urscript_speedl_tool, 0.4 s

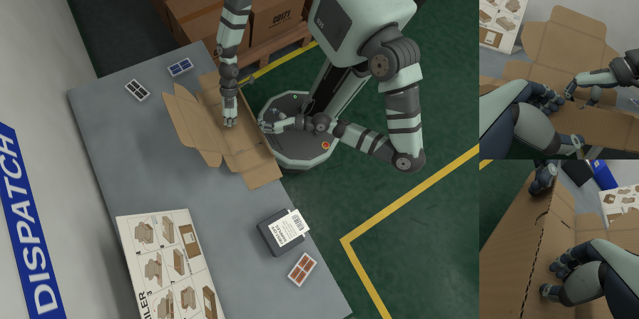R -3 962 477, 0 100 0, 1 0 -100, 20, tips 13 23 105, 18 56 106, 3 56 105, -10 55 102. L 121 907 465, -65 37 66, 72 2 70, 48, tips 13 -9 104, 18 -70 105, 3 -70 106, -11 -74 103. Base. Camera 977, 3 95 31, 100 -3 0

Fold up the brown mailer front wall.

speedl(in_tool([0.000, 0.000, 0.000, 0.00, 0.00, 0.00]), a=5) # right
rq_move(153) # right
set_thumb([-0.003, -0.001, -0.001]) # right
set_index([0.000, -0.003, 0.000]) # right
set_middle([0.001, -0.003, 0.002]) # right
set_ring([0.000, 0.000, 0.000]) # right
speedl(in_tool([-0.034, 0.073, -0.013, 0.00, 0.15, -0.01]), a=5) # left
rq_move(101) # left
set_thumb([0.000, 0.000, 0.000]) # left
set_index([0.000, 0.000, 0.000]) # left
set_middle([0.000, 0.000, 0.000]) # left
set_ring([0.002, 0.011, -0.001]) # left
set_base([0.000, 0.000, 0.000])
